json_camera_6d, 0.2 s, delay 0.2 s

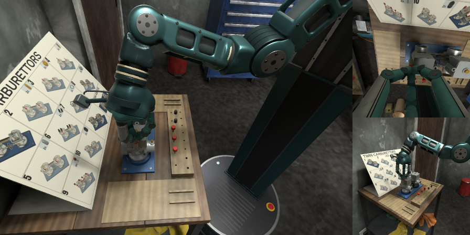R -101 45 467, -8 69 72, 34 -66 67, 0, tips 0 -7 152, 7 4 152, -5 3 151. Base. Camera 520, 8 -69 -72
{"arm": {"position": [-0.101, 0.045, 0.467], "rotation": [-0.937, -0.298, 0.184, 0.342, -0.663, 0.666], "gripper": 0.000, "thumb": [0.000, -0.007, 0.152], "index": [0.007, 0.004, 0.152], "middle": [-0.005, 0.003, 0.151]}, "base": [0.000, 0.000, 0.000]}

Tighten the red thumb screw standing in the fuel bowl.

{"arm": {"position": [-0.101, 0.045, 0.467], "rotation": [-0.451, -0.665, 0.595, 0.889, -0.277, 0.364], "gripper": 0.019, "thumb": [0.000, 0.014, 0.141], "index": [-0.016, -0.009, 0.135], "middle": [0.019, -0.011, 0.134]}, "base": [0.000, 0.000, 0.000]}
